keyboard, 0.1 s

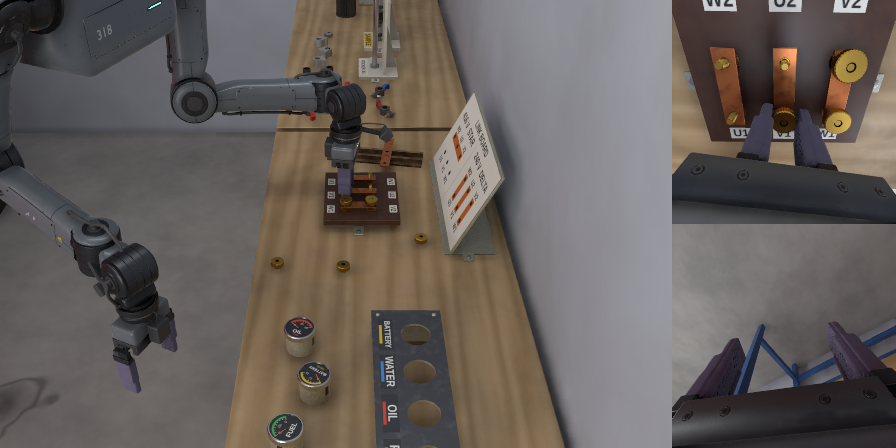R -329 942 888, 0 100 0, 43 0 90, 94. L 13 921 1416, 0 100 0, -19 0 -98, 27. Base. Camera 1775, -1 59 81, 100 1 0

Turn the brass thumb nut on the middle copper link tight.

L> z15
